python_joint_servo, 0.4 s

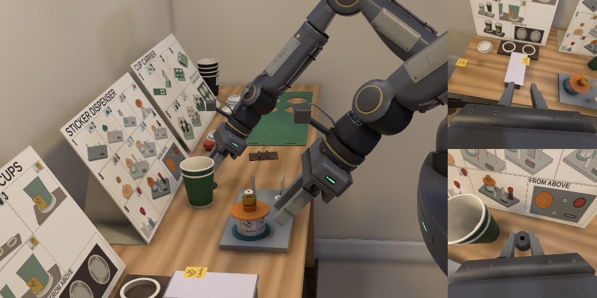R joints -3 52 -10 86 -137 -7 -68, 669 -170 846, 60 22 -77, 35 -94 0, 27. L joints 13 -3 5 132 109 -13 55, 434 292 997, 67 6 -74, 9 -100 0, 34. Torso joints 493. Base. Camera 349 1086 1444, 19 -90 -39, -98 -18 -7
right.servo_j([-0.054, 0.899, -0.166, 1.508, -2.398, -0.121, -1.188])
right.gripper.move(0.027)
left.servo_j([0.218, -0.046, 0.079, 2.308, 1.895, -0.225, 0.961])
left.gripper.move(0.034)
torso.move(0.493)
base.move(0.000, 0.000, 0.000)

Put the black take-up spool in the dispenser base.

right.servo_j([-0.118, 0.824, -0.226, 1.556, -2.402, -0.174, -1.169])
right.gripper.move(0.000)
left.servo_j([0.218, -0.046, 0.079, 2.309, 1.893, -0.226, 0.963])
